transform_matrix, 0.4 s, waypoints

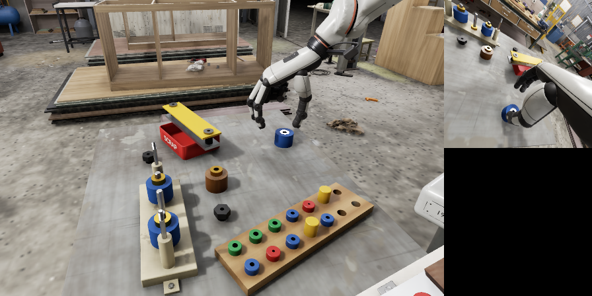R 286 -447 935, 1 -1 -100, 79 -62 1, 72, tips 21 19 176, 34 113 178, 9 113 178, -14 57 94, -30 55 84. Base. Camera 815 68 1284, -48 -71 -52, -83 56 -1
matrix: 0.615 0.788 0.011 0.286 0.788 -0.615 -0.005 -0.447 0.003 0.012 -1.000 0.935; gripper: 0.072; thumb: 0.021 0.019 0.176; index: 0.034 0.113 0.178; middle: 0.009 0.113 0.178; ring: -0.014 0.057 0.094; little: -0.030 0.055 0.084
base: 0.000 0.000 0.000

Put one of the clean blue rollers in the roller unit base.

matrix: 0.652 0.758 -0.002 0.254 0.758 -0.652 -0.006 -0.455 -0.005 0.002 -1.000 0.928; gripper: 0.073; thumb: 0.021 0.019 0.177; ring: -0.014 0.058 0.094
